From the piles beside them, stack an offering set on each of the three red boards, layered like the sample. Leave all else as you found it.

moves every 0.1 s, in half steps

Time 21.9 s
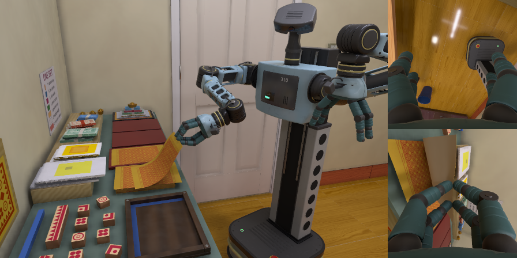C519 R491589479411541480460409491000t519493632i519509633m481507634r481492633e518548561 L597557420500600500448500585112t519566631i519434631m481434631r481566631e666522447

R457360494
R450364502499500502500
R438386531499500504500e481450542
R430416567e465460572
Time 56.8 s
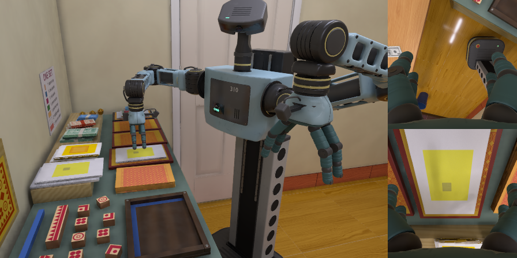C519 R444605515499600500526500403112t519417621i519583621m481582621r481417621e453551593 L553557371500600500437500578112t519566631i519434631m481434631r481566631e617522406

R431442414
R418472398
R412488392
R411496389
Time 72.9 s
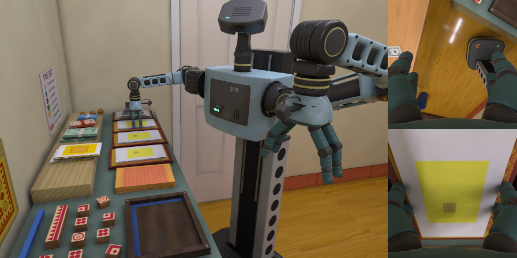C519 R424622615500600500525500403112t519426627i519574627m481574627r481426626e500556616 L553557371500600500437500578112t519566631i519434631m481434631r481566631e617522406

R502502501t500507503i500490504m500490504r500510504
Rt500506502i500491503m500492503r500508503
R502504501t500501500i500498501m500498501r500502501
Rt500495497i500504497m500504497r500496497
Rt500494496i500506496m500506496r500494496
R500482500t500494495i500507495m500507495r500494495
R499442497t500497497r500496497
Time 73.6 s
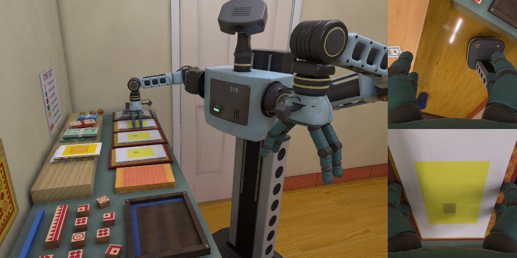C519 R424622615500600500525500403112t519420623i519579623m481579623r481421623e500556616 L553557371500600500437500578112t519566631i519434631m481434631r481566631e617522406

R498404488i500502499m500502499
R493380474t500500501e496484500
R487390447e481488499
R476418413e465490497
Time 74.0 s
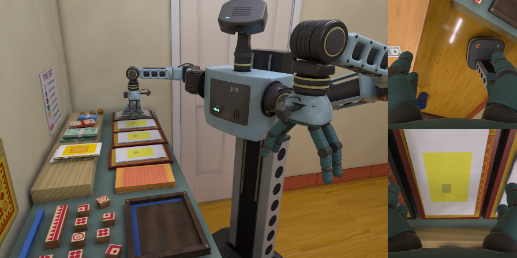C519 R423605611500600500525500403112t519419622i519581622m481581622r481419621e499553616 L553557371500600500437500578112t519566631i519434631m481434631r481566631e617522406

R470452387e445494493
R466476370
R464490363
R465496361
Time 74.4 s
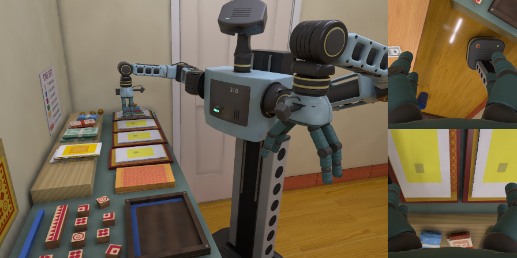C519 R417599591500600501525501403112t519419622i519581622m481581622r481419621e490552615 L553557371500600500437500578112t519566631i519434631m481434631r481566631e617522406

R465500361498502499500
R465500361
R463500360
R463500360
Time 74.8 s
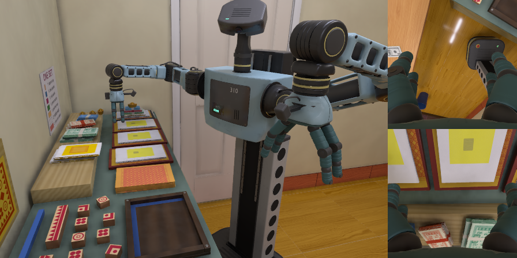C519 R411599568501600501524501403112t519419622i519581622m481581622r481419621e475551609 L553557371500600500437500578112t519566631i519434631m481434631r481566631e617522406

R465500361497502501500
R465498361
R465498361e410496423
R465498361e414494414
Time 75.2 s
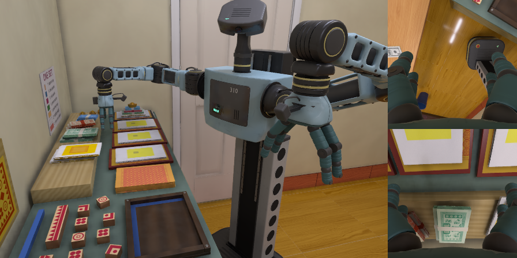C519 R406599548501600500523500403112t519419622i519581622m481581622r481419621e459551599 L552557371500600500437500578112t519566631i519434631m481434631r481566631e617523406

R465500361e419490405 Le501498498
R464500363
R464500363499502502500
R464502363
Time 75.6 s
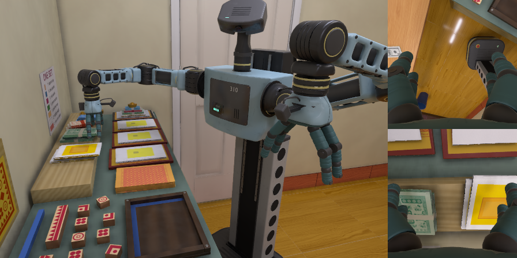C519 R400599525501600500523500403112t519419622i519581622m481581622r481419621e446549582 L553557371500600500437500578112t519566631i519434631m481434631r481566631e617522406

R465508367
R466516375
R475516402
R485512440
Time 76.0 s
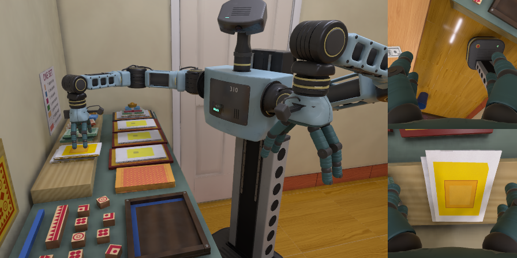C519 R394601501501600501523500403112t519419622i519581622m481581622r481419621e438550562 L553557371500600500437500578112t519566631i519434631m481434631r481566631e617522406

hold
hold
hold
hold
